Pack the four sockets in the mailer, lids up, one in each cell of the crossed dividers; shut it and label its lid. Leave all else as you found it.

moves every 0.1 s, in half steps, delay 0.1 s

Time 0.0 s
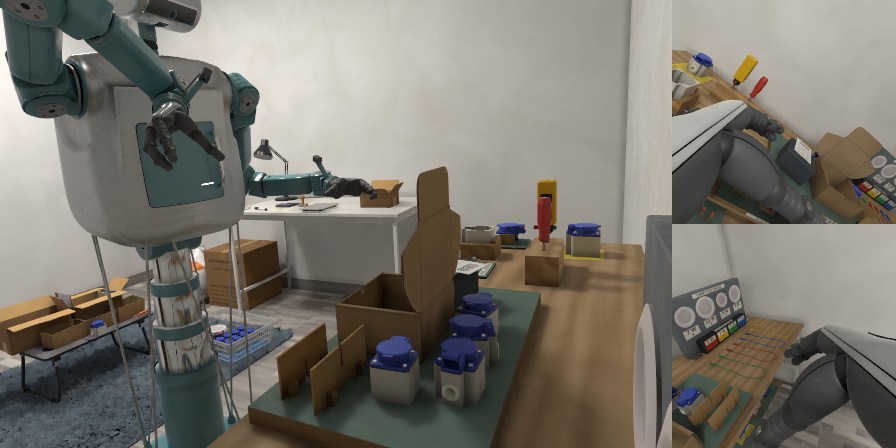C510 R440503445562573470457499410096t515488623i521606624m504606625e393435429 L505536551489513402401496511096t515512623i521394624m504394625e417526619

hold
B503499501
B512497505
B523494510
B534491514
B544488518
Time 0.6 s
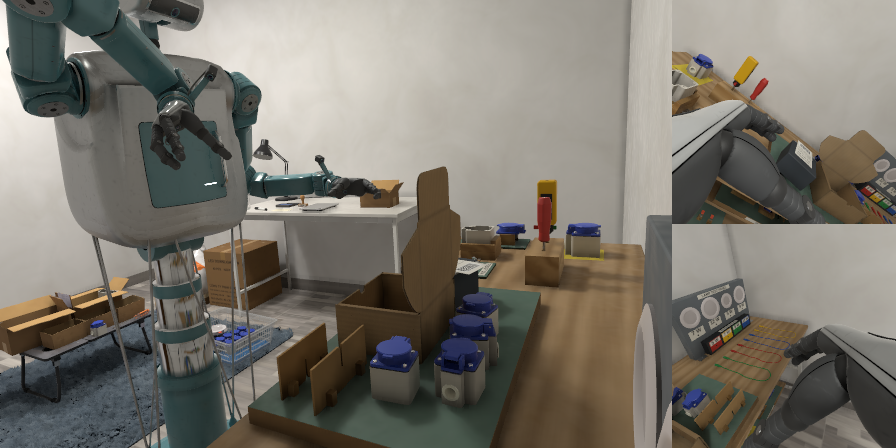C510 R446502440563572471459499409096t515488623i521606624m504606625e398435425 L509535548491513401400496509096t515512623i521394624m504394625e419526615

B552487521
B557486523
B560485525
B560485525
B559485525
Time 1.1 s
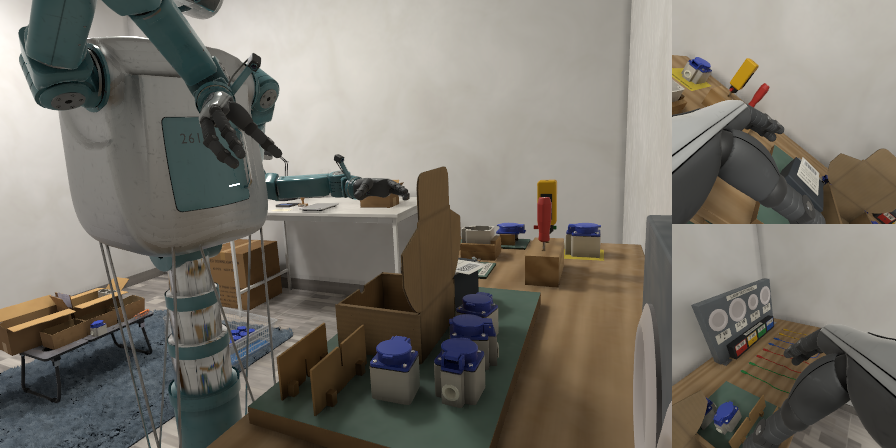C510 R473503420565573477467499406096t515488623i521606624m504606625e426435402 L527536533500513401400496500096t515512623i521394624m504394625e430526593

B556486523
B550487521
B543489518
B534491514
B523494510
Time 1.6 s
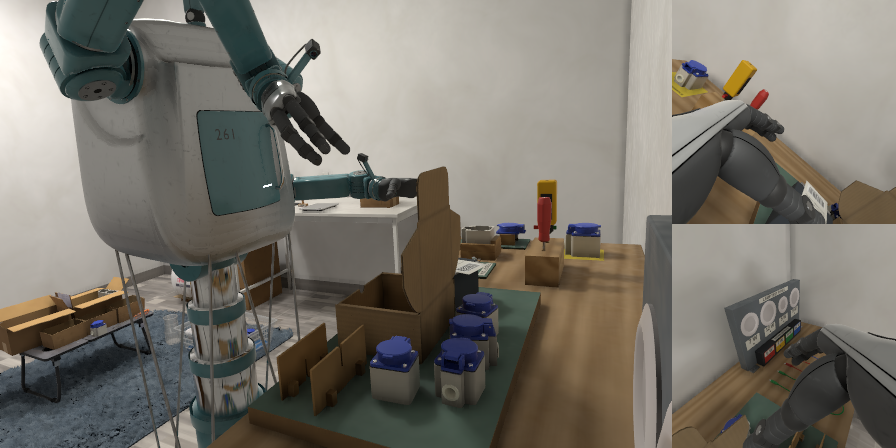C510 R501503404566573482475499403096t515488623i521606624m504606625e456435381 L544536521508513401400496492096t515512623i521394624m504394625e444526572

B511497505
hold
hold
hold
hold
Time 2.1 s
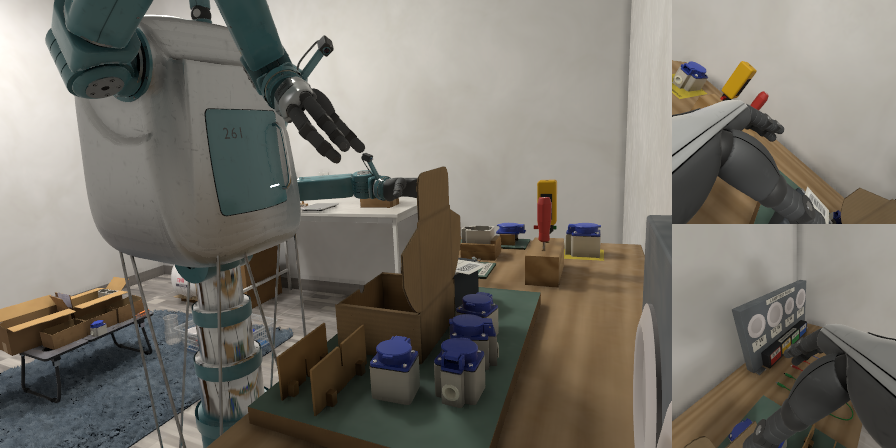C510 R504502402567572483476499403096t515488623i521606624m504606625e462435377 L547535520509513401401496491096t515512623i521394624m504394625e447526568

hold
hold
hold
Lm500501500
Li498500500m500515500
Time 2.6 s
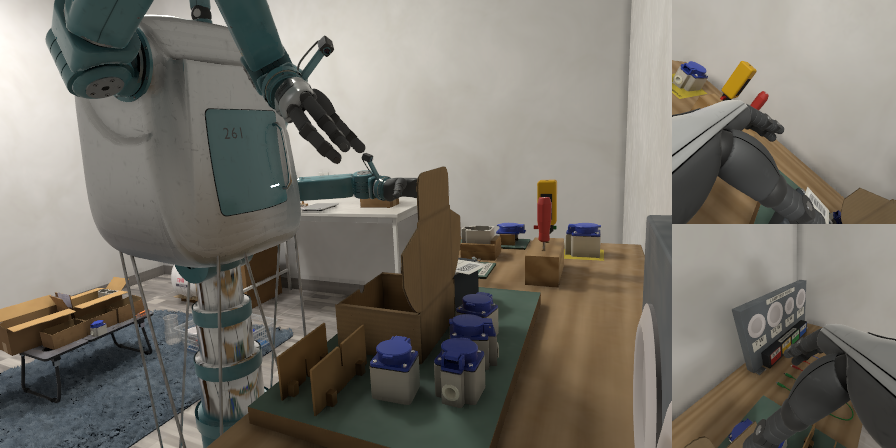C510 R504503402567572483476499403096t515488623i521606624m504606625e462435377 L547535520509513401401496491096t515512623i521394624m504394625e447526568

Li496500500m500547485
Li495500500m501556465
Li496500500m502544453
Lm502519463
hold
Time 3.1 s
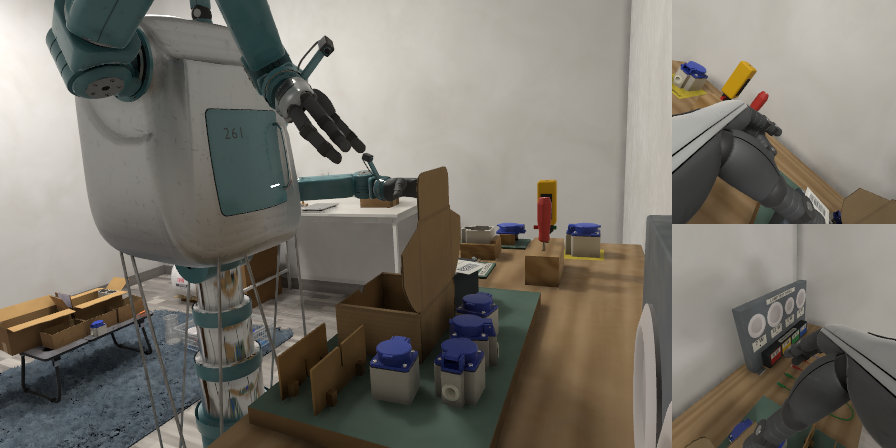C510 R505503402567573483476499403096t515488623i521606624m504606625e462435377 L547535519509513401401496490073t515512623i516395624m505454586e447526568

Lm501502493
Lm500501498
hold
R500504502502500500500
R500510506506502502500
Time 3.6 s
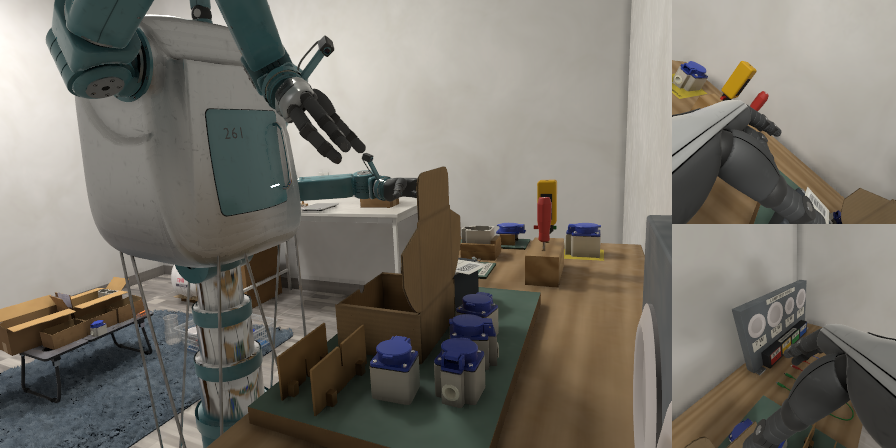C510 R505503402567573483476499403096t515488623i521606624m504606625e462435377 L547535519509513401401496490072t515512623i516395624m506457575e447526568

R499516510512504503500
R499522514518504503500e499522488
R499528518522506506500e499534482
R498534522526508506500e501540484
R498538526531510508500e497544480
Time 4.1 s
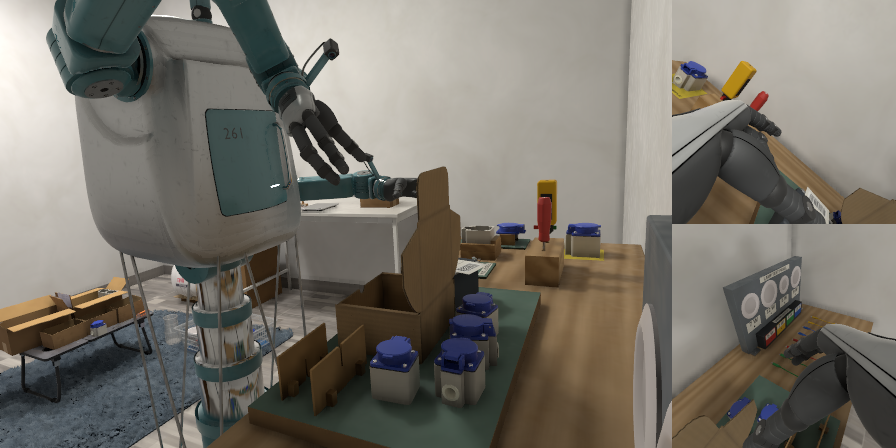C510 R504509406563577491472512405096t515488623i521606624m504606625e463440375 L547535519509513401401496490072t515512623i516395624m506457575e447526568

R498540530535512509500e495548480
R497542536539514509500e495554482
R495542538543518511500e491564479
R495542540547520511500e484568475
R495542540549524512500e480570476
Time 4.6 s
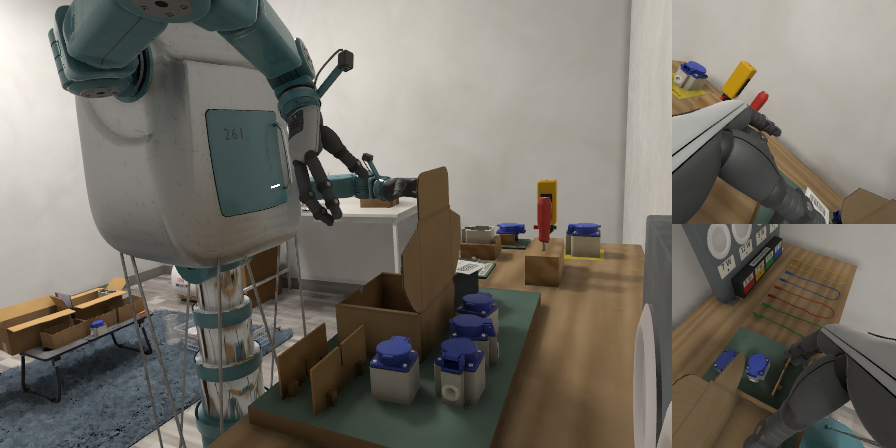C510 R503520416556582512457541420096t515488623i521606624m504606625e462454370 L547536519509513401401496490072t515512623i516395624m506457575e447526568

R497540540551528514500e476574478
R497536538555530514500e467576480
R500532534557534514500e459578481
R500530532559538514500e455580485
R502526532561540516500e449580488
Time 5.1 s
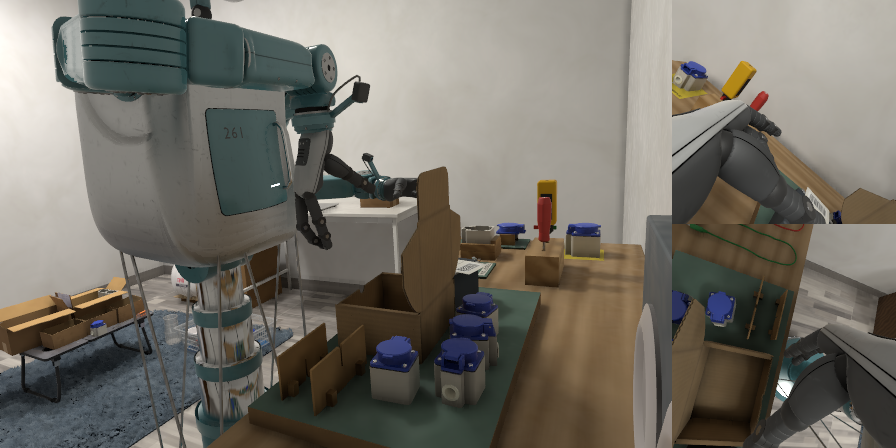C510 R502530427553576537432564465096t515488623i521606624m504606625e454475364 L547535519509513401401496491072t515512623i516395624m506457575e447526568

R501516536567542517500e444578494
R500498550577542518500e440576498
R503472566589544518500e440574504
R512434577601546517500e441570512
R523398570611548516500e443566518
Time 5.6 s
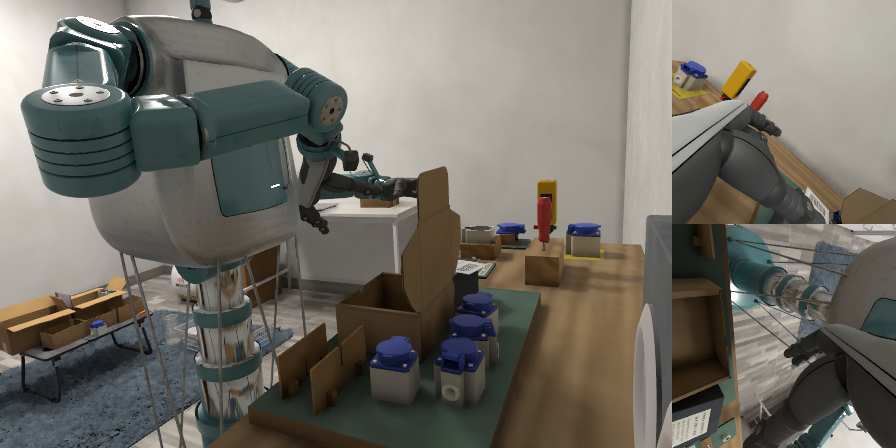C510 R503527442561550561422548540096t515488623i521606624m504606625e440496363 L547535519509513401401496491072t515512623i516395624m506457575e447526568

R535376545613550518500e446562522
R543368509609552520500e452556525
R550378472605554524500e452552527
R555400436600554531500e452548529
R555432408593556539500e450544532
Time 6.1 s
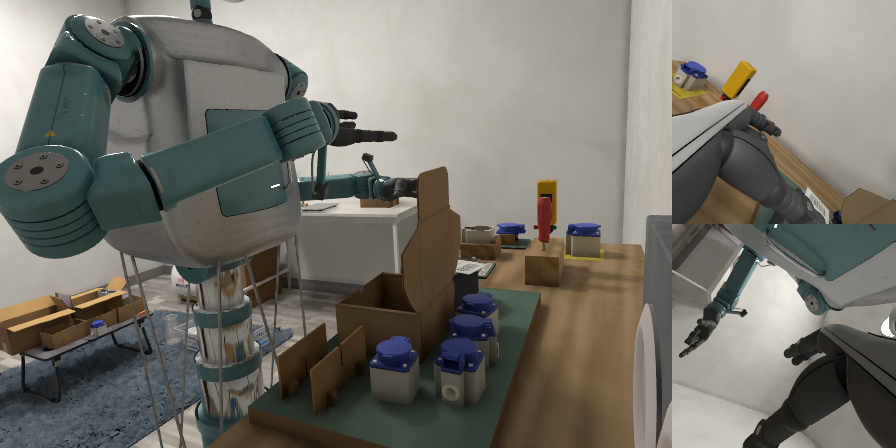C510 R516494445587505550455464582096t515488623i521606624m504606625e426511368 L547536519509513401401496491072t515512623i516395624m506457575e447526568

R550470389589554545500e447542534
R541508379585552550500e447540536
R527542380578548556500
R510572390572544561500
R493594403570538563500e445526536
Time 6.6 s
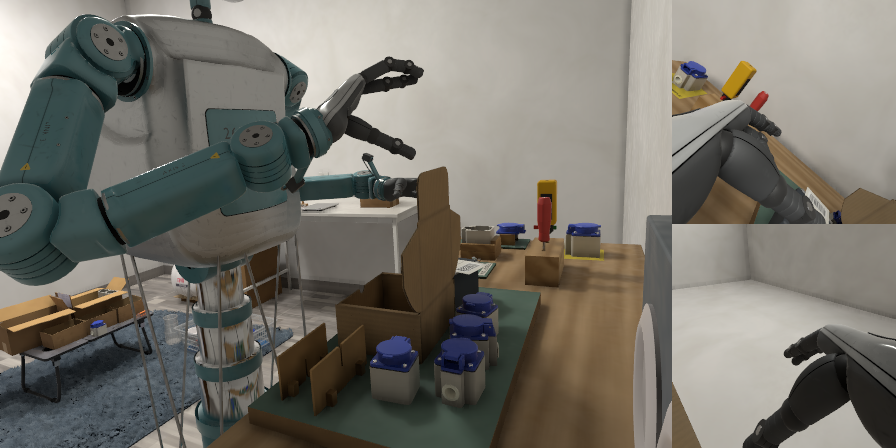C510 R527495412595528513522409535096t515488623i521606624m504606625e411521376 L547536519509513401401496491072t515512623i516395624m506457575e447526568

R474608418566534565500e445524540
R455616435560528564500e445522542
R437614449554524562500e445518542
R425606460548520560500e447514542
R418590466542516553500e451508543
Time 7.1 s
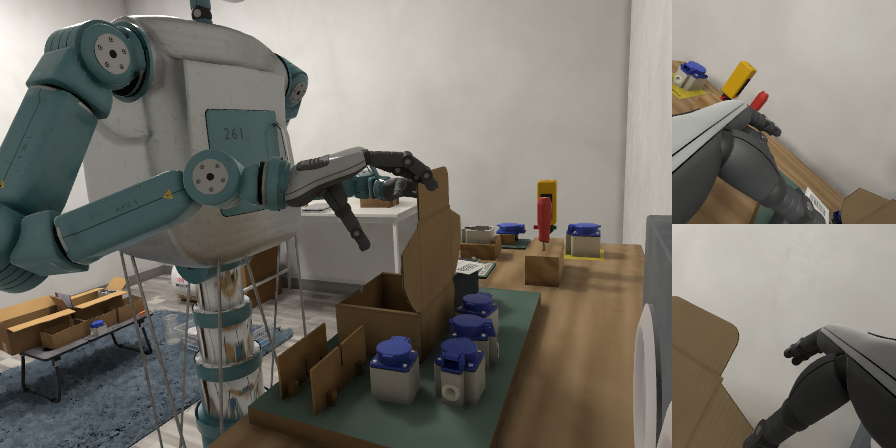C510 R515527392568571518573437474096t515488623i521606624m504606625e396526385 L547535519509513401401496491072t515512623i516395624m506457575e447526568

R416572470533514544500e455506541
R418558470525514538500e459504537
R424546472520512532500e464502533
R427536477516510527500e468500532
R433528479512508523500e472500528
